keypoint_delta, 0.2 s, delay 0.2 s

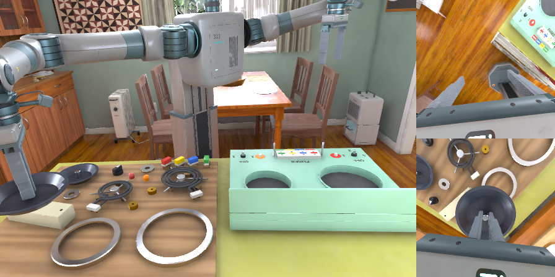R -430 337 525, -1 100 -1, 47 0 -89, 17. L 490 178 1156, 0 100 0, -72 0 -69, 128. Base. Camera 507, -2 40 92, 100 5 0

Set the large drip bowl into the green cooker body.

R613493519510500486492500515 L500500501500500499500500499 B500500500
